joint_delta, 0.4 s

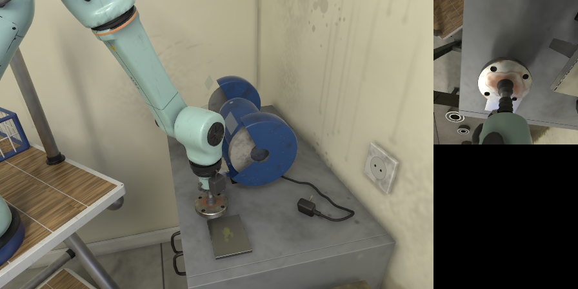R joints -39 36 20 125 -32 21 100, 576 304 51, 1 5 -100, 25 97 5, 0. Camera 911 -131 542, -49 70 -52, 83 55 -6

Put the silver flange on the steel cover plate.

R575531503466489508431500
